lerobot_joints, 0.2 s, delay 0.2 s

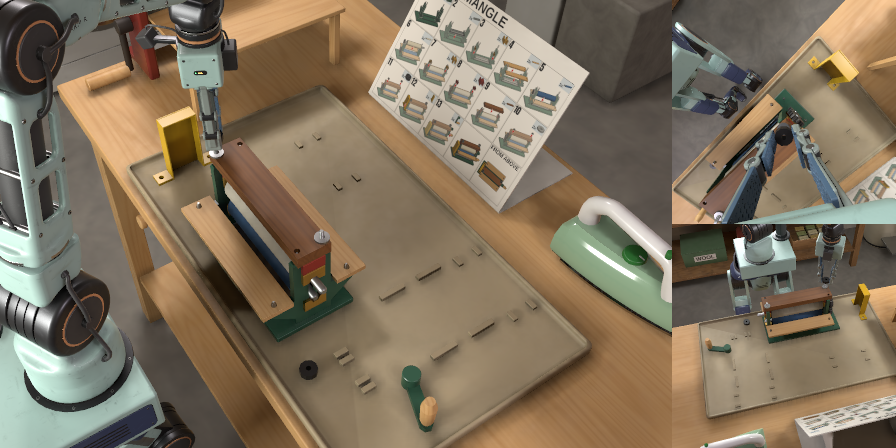R joints -26 5 6 109 -1 66 -118, 370 212 247, 0 0 -100, 50 87 0, 29. Torso joints 369. Base. Camera -9 -695 1112, 37 55 -75, 83 -56 0
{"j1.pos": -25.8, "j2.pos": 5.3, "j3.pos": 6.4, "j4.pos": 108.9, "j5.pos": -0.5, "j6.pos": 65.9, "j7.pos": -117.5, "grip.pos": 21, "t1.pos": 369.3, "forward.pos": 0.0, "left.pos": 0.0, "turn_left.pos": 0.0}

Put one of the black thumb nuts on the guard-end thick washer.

{"j1.pos": -25.8, "j2.pos": 5.4, "j3.pos": 6.4, "j4.pos": 109.2, "j5.pos": -0.6, "j6.pos": 65.4, "j7.pos": -117.5, "grip.pos": 0, "t1.pos": 369.3, "forward.pos": -0.1, "left.pos": 0.1, "turn_left.pos": 0.0}
